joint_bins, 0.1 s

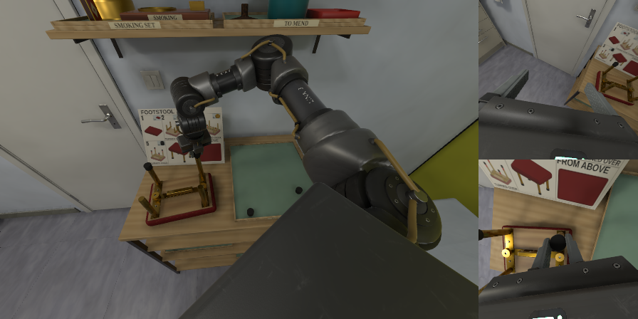R joints 106 29 -113 104 -71 -9 -4, 592 -234 1025, 33 -7 -94, -21 -98 0, 28. L joints 2 108 26 138 -55 -6 -47, 473 393 1266, 79 -17 -59, -27 -96 -9, 110. Torso joints 790. Base. Head -41 46. Camera 111 -53 1487, 52 -45 -72, -66 -76 0

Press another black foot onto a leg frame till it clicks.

128 128 128 128 128 128 128 1 128 128 128 128 128 128 128 255 128 128 128 128 128 128
